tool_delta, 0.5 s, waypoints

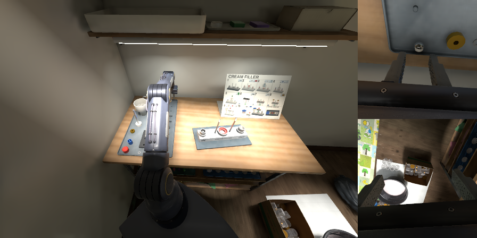R 493 405 -55, 0 100 0, -32 0 95, 110. L -64 595 793, 1 96 30, -100 0 5, 37. Base. Head 43 47. Camera 647, 0 73 68, 100 0 0

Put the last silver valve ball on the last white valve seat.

R500500500 L512502529
